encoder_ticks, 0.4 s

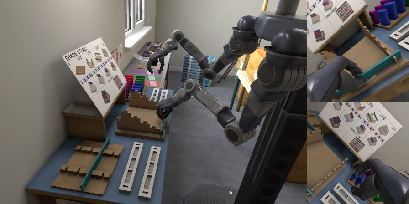R joints 62 49 -49 101 49 -91 -4, 504 -332 242, 0 0 -100, 98 21 0, 30, tips 15 24 124, 24 69 125, 6 69 125, -10 40 66, -21 39 60. L joints -71 23 21 79 -40 -73 52, 424 -132 57, 7 -1 -100, -100 1 -7, 0, tips 15 -41 124, 25 -56 126, 6 -56 126, -9 -40 62, -19 -35 60. Torso joints 623. Base. Camera 391 799 644, 9 -88 -47, -99 -13 5
2758,2600,1496,3199,2604,1013,1999,30,15,24,124,24,69,125,6,69,125,-10,40,66,-21,39,60,1235,2314,2286,2945,1596,1212,2636,0,15,-41,124,25,-56,126,6,-56,126,-9,-40,62,-19,-35,60,623,0,0,2048

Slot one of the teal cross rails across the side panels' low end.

2760,2599,1496,3203,2605,1012,1998,30,15,25,124,24,69,125,6,70,125,-10,41,66,-21,39,60,1206,2291,2274,2972,1595,1184,2662,0,21,-81,99,19,-35,116,4,-34,112,-10,-40,61,-18,-35,59,623,0,0,2048
